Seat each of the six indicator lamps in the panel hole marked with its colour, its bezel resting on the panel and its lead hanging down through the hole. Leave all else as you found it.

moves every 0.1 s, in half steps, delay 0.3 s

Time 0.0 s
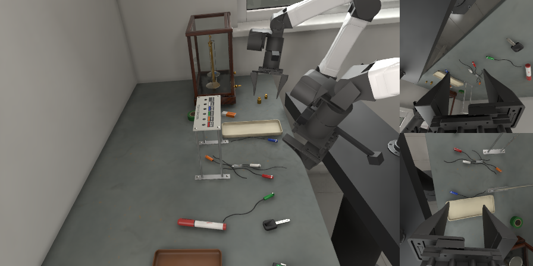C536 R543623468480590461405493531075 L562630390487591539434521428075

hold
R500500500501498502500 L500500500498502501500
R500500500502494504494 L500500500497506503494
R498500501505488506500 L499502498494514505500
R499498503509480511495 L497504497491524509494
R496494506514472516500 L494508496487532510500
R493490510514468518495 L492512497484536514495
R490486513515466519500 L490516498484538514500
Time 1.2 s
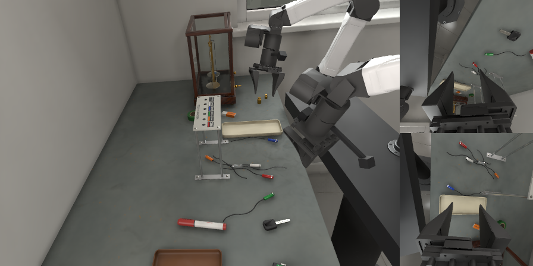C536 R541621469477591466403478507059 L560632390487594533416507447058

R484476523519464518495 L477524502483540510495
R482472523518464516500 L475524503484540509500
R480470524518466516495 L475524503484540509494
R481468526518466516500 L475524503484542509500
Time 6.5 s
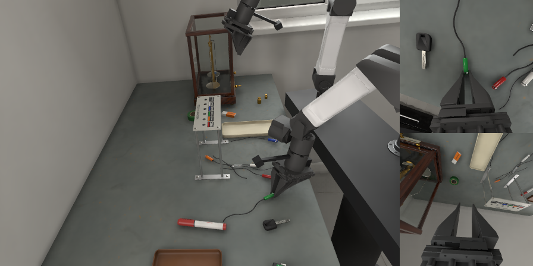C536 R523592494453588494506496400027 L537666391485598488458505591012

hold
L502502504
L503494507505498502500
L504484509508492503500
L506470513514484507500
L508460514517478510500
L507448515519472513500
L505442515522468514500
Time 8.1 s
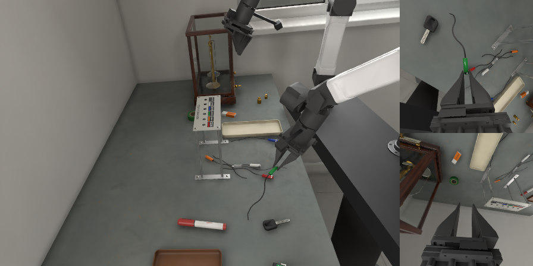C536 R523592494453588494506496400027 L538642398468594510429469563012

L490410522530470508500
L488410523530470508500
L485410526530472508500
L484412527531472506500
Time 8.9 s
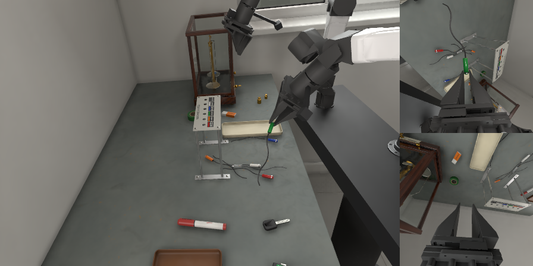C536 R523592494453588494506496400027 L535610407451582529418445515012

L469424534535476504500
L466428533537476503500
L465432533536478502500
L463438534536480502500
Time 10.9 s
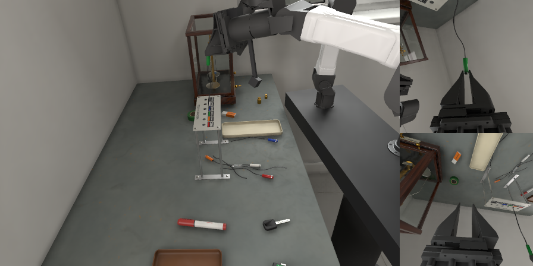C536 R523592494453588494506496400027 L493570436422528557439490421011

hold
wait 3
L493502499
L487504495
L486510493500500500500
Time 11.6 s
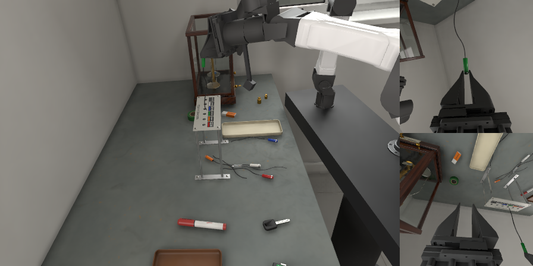C536 R523592494453588494506496400027 L491571437422526557440494420011

L491514495
L498518501
L505520506
L508518507500500500500
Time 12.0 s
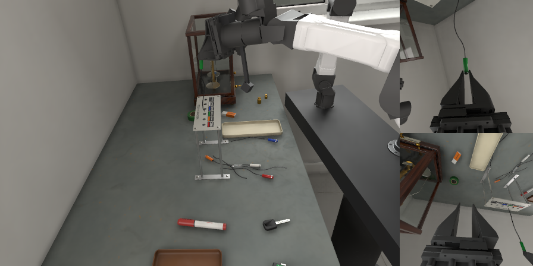C536 R523592494453588494506496400027 L489572436422526557440494420011

L508518507502500499500
L505512506
hold
hold
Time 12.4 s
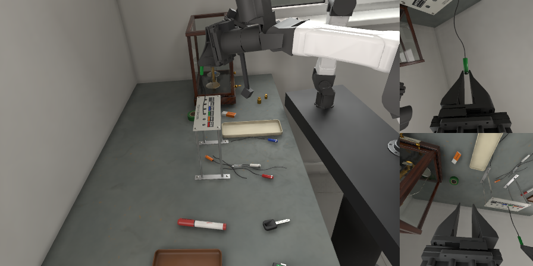C536 R523592494453588494506496400027 L490577437422526557440494420011

hold
L497510497500498500500
L493526494501496497500
L486554489502496495500
L481576482501494493500
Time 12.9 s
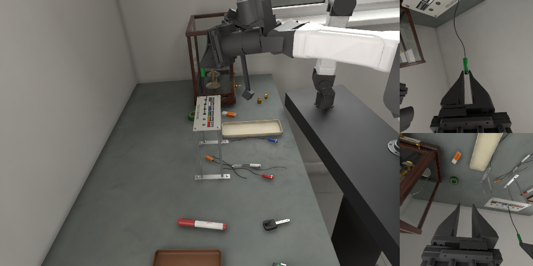C536 R523592494453588494506496400027 L490578437422527557440495420011

L484592483500492491500
L497592493501492493500
L504586505501494493500
L509578509501494493500
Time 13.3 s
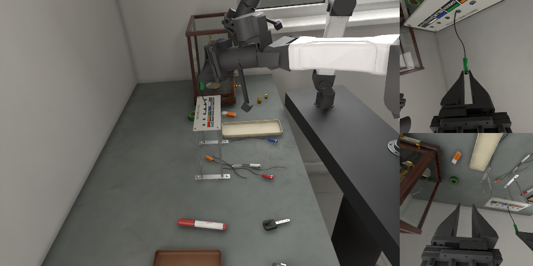C536 R523592494453588494506496400027 L487590435422530554442497418011

L507556510
L502536505501498497500
L501518502
hold
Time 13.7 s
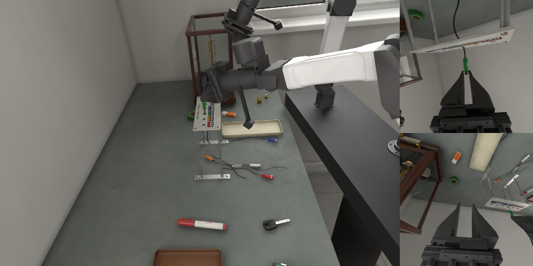C536 R523592494453588494506496400027 L488605435421533551445500416011

hold
hold
hold
hold
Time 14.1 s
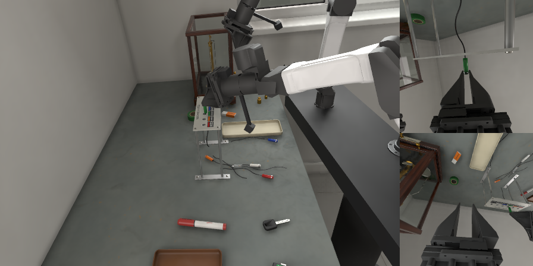C536 R523592494453588494506496400027 L488608436421533551446501416011

hold
hold
hold
hold
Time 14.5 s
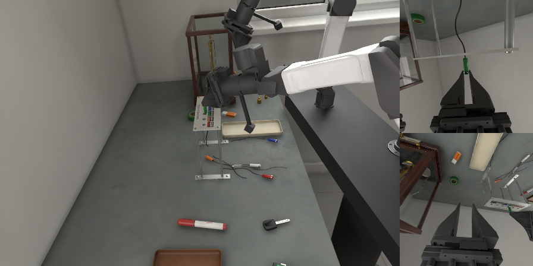C536 R523592494453588494506496400027 L488608436421533551446500416011

hold
L497504503
L496504506501500502500
L496506506
L500506504
L501510502
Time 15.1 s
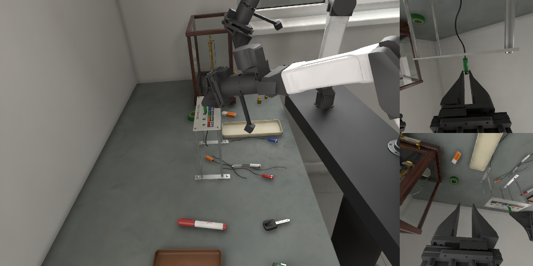C536 R523592494453588494506496400027 L488608436421533551446500416011

L500514500
L503514497
L506518495
L504524494
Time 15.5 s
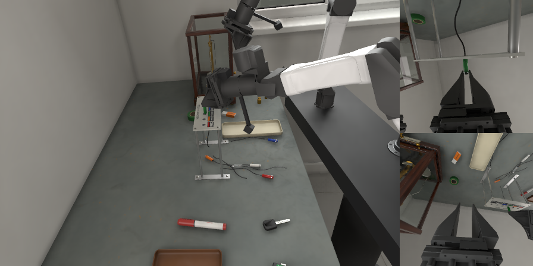C536 R523592494453588494506496400027 L488609437421533552446500416011

L498528496
hold
hold
hold
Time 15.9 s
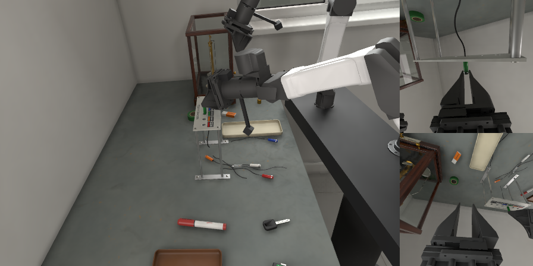C536 R523592494453588494506496400027 L488610437420529552446501416011

hold
hold
L503516492495500494500
L502506490
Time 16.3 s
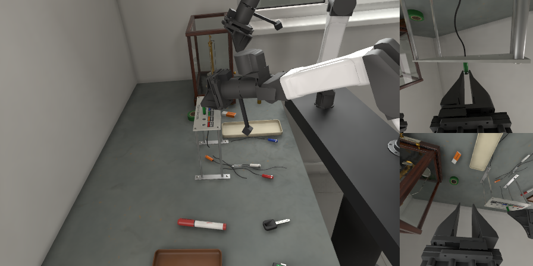C536 R523592494453588494506496400027 L487610437420529552446501416011

L503498492498498495500
L503494492
L501498493
L501506497
L499512498
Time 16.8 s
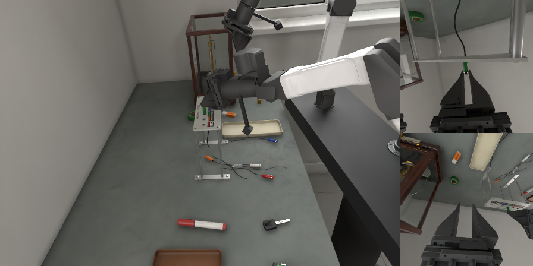C536 R523592494453588494506496400027 L487609437420530552446501416011

L499512498
L505516498
L507518497
L505522496
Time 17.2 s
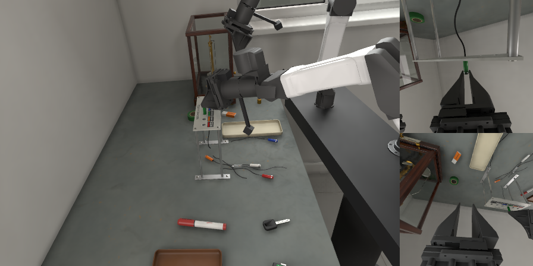C536 R523592494453588494506496400027 L487610436420531551446501416011

L499524498
L500522500
hold
hold
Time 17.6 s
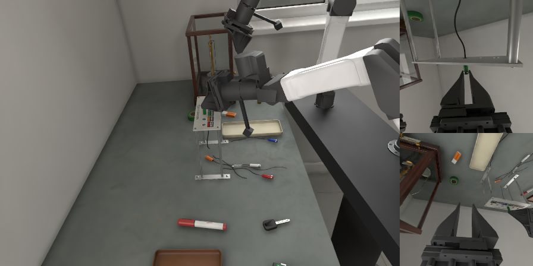C536 R523592494453588494506496400027 L487611436419529552446502416012

hold
L501516497
L501522497
L502524499500500496500
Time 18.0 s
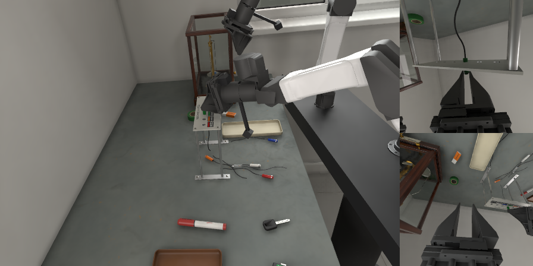C536 R523592494453588494506496400027 L487612436420530551446501416011

L502522499
hold
hold
hold
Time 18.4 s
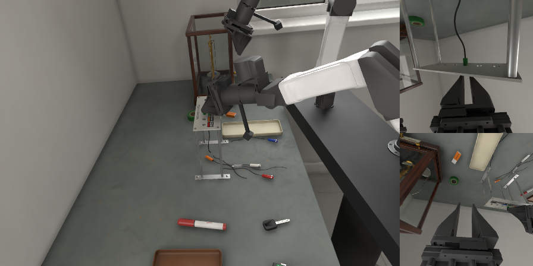C536 R523592494453588494506496400027 L487615436420530551447502415011

L500508500499500498510
hold
hold
L502506499
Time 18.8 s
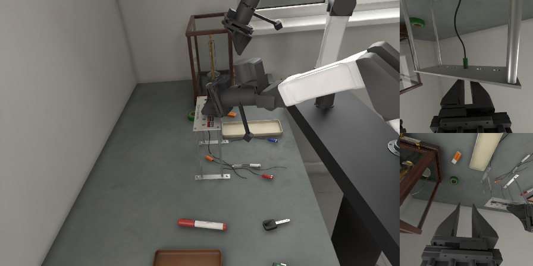C536 R523592494453588494506496400027 L487616436420531551447502415011

hold
hold
hold
hold
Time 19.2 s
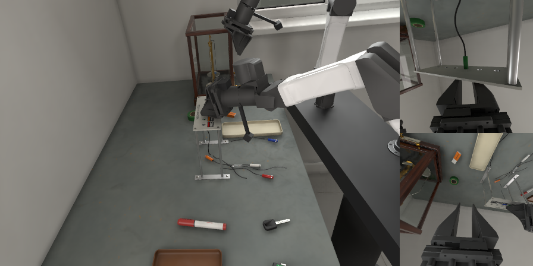C536 R523592494453588494506497400027 L487616436420531551447502415021

hold
hold
hold
hold
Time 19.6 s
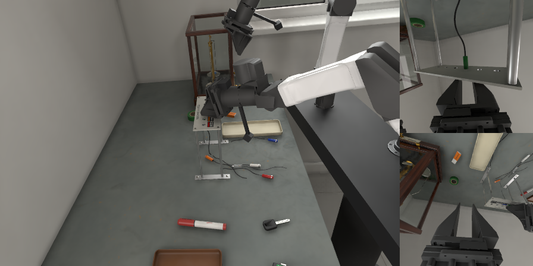C536 R523592494453588494506497400027 L487616436420531551447502415021

hold
L502504499
R501500502502496499500 L508500494498498496500
R503500501505490498500 L518492486496496491500
R503502497509482496500 L531480466491490484500
R502504495513474494500 L542470448488484479503
R502510490515468493500 L550466425489480476503
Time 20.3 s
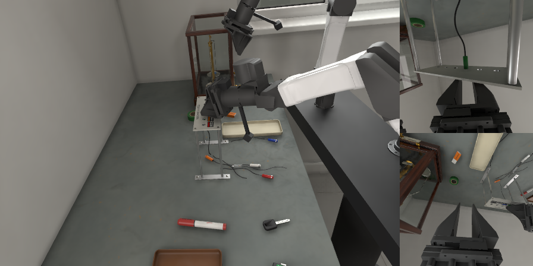C536 R523592494453588494506497400027 L487616436420531551447502415021

R504514485516464493500 L554468406489478474500
R507518477518460492500 L555470394489480474500
R507522473518460492500 L552474387491480475500
R510528469519462494500 L554478386492480477500
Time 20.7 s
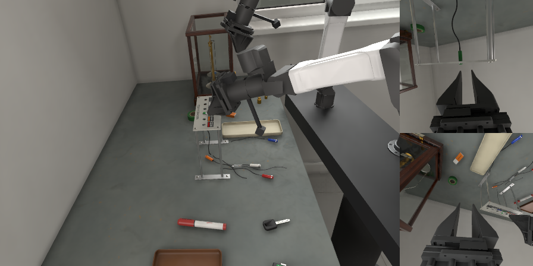C536 R523593493456590494521503402027 L494611427420543542455503411021

R512532464519462494500 L556480385492482477500
R510532458519462494500 L555480388493482479500
R510534454519460494500 L556478390495482478500
R511538451517460494500 L555478392495482478500
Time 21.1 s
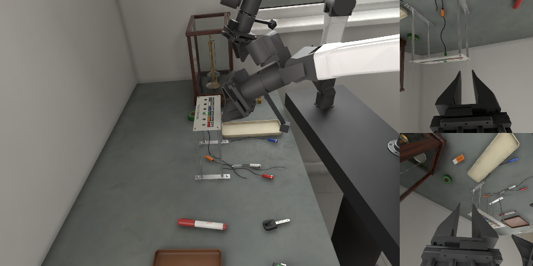C536 R525597488463593494546513412027 L504606407424558529467503406024

R512540449517460494500 L557478393496484477500
R511544442518462496500 L557478393497484479500
R512546438518462496500 L559476392497484479500
R512548438518460496500 L560476394496482477500
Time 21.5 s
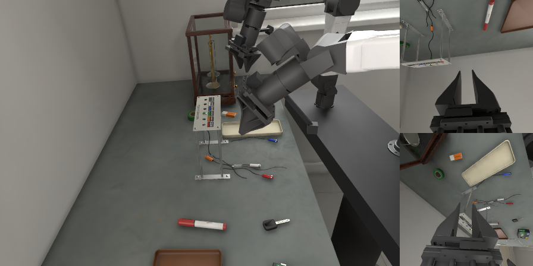C536 R527603480468595496567520429027 L514602386430569517479503402024

R513548437520460495500 L563474395496482477500
R514548434520460495500 L561474400498482477500
R515548432518460496500 L556474409498482477500
R515548432518460496500 L544482428499482478500
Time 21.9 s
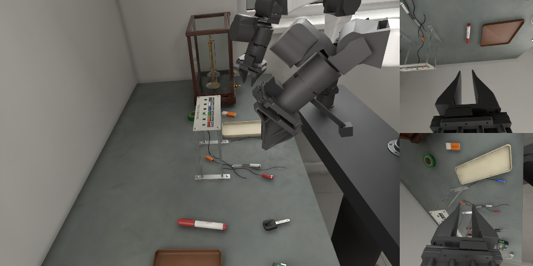C536 R529612468471596499583525451027 L524597365438578508490503401024

R516550434518462496500 L531488447500484480500
R514550433518460496500 L518492468501490487500
R514550433519460498500 L510496483500494491500
R513550431519460498500
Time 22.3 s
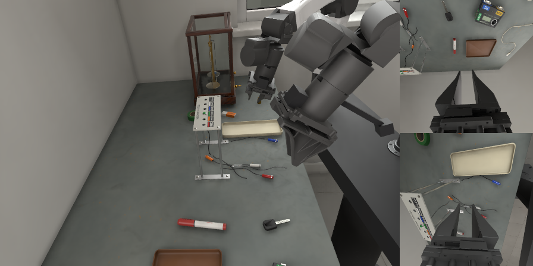C536 R532621456473596503594527477027 L534593349450586500502502400024

R514550433519460498500
R513550435519460498500
R513548437519460498500
R512546438519460498500
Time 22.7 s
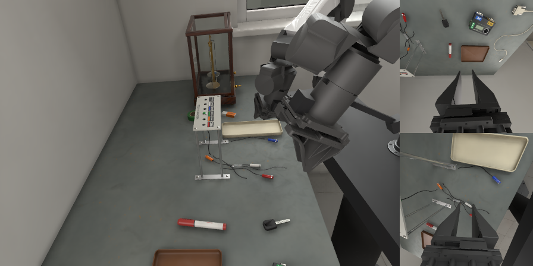C536 R534630443473596508596526505027 L537592344456590497508501400024

R511544440519460498500
R510544443519460498500
R509542448517462499500
R507540453517462499500
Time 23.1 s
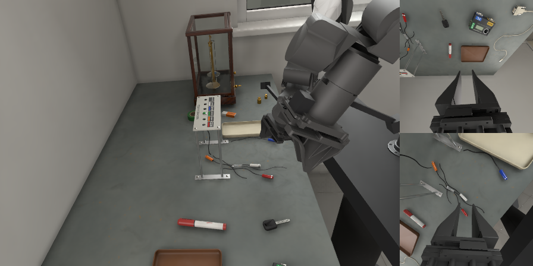C536 R537639431472595513592523532027 L537592344456590497508501400024

R505538458518460501500
R505538463520460500500
R503538468520460500500
R504534474518462501500
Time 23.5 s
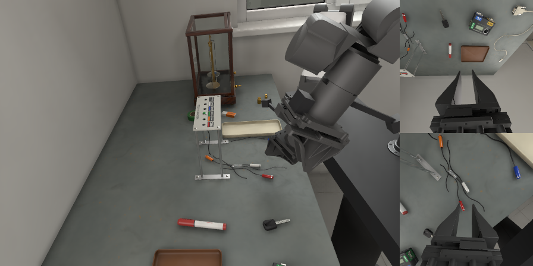C536 R539647421470594516581516557027 L537592344456590497508501400024

R502530479516464502500
R501524487513470501500
R499518494512476501500
R499512498509482500500
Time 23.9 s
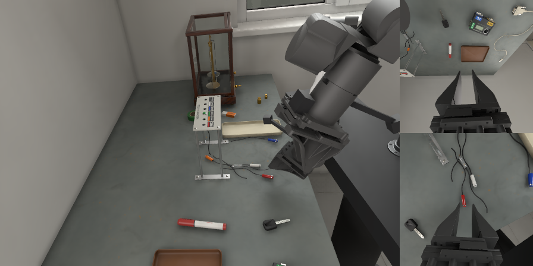C536 R540654414465592519563508577027 L537592344456590497508501400024

R500508500
R499504498503494501500
hold
hold
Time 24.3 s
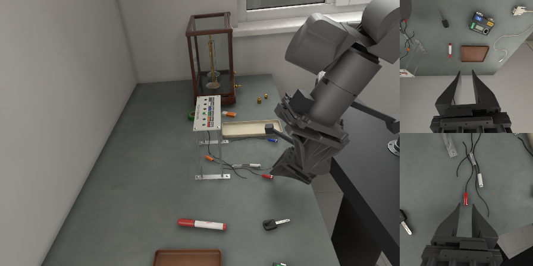C536 R540658413462590520550502587027 L537592344456590497508501400024

hold
R500510500502498499497
R502520499501496497500
R501528497499496498497
R501532497499496498496
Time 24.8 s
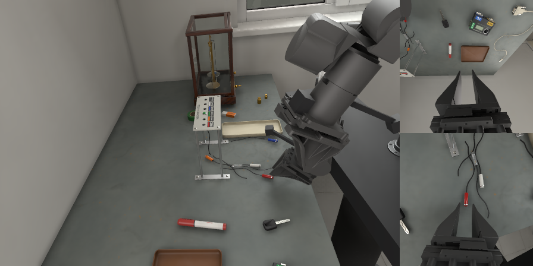C536 R540658413461590520548502588027 L537592344456590497508501400024

R501528497
R502520499
hold
hold
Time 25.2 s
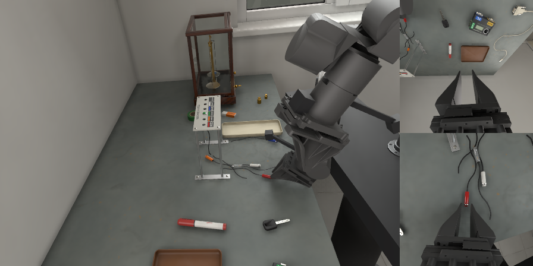C536 R540663412462590519546501589020 L537592344456590497508501400024

R502504499500498500495
hold
R501504497499500498495
hold
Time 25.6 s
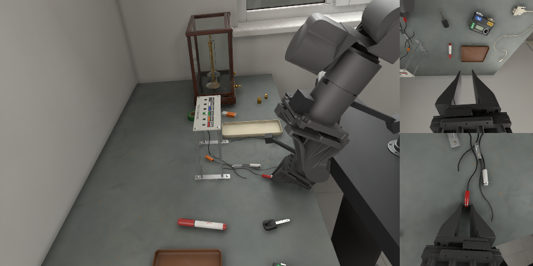C536 R540665412461590519546501589020 L537592344456590497508501400024

R502504495497500499497
hold
R501504497499500498497
R501504497499500498497
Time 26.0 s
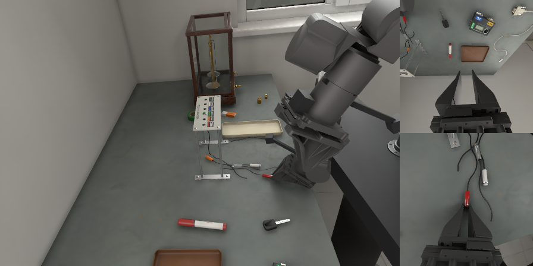C536 R540665413461590520545500589012 L537592344456590497508501400024

R503504497497500499497
R501504497497500499497
R502504499499500498497
R503504497498500496497
R501504497498500496497
R503504497499500498505
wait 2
R499494498495504498500
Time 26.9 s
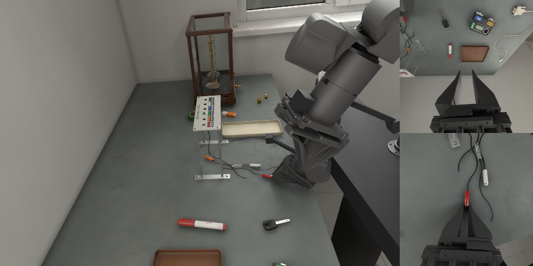C536 R540665413461590520545500589012 L537592344456590497508501400024

R497482499491508500500
R495466498485516500500
R491456500479522503500
R490446498476528504500
R488438499473532503500
